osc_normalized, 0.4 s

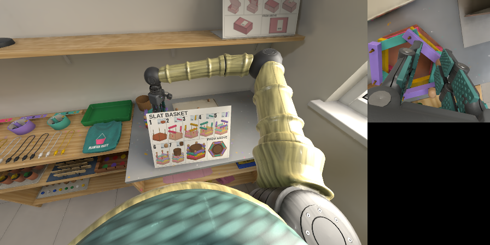R 702 -82 147, 0 0 -100, -70 71 0, 31. Base. Head -20 47. Camera 124 -26 656, 64 -23 -73, -34 -94 0

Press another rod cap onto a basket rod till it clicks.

[0.163, -0.587, -0.024, 0.004, 0.000, -0.001, 0.44, 0.000, 0.000, 0.000, 0.000, 0.000]
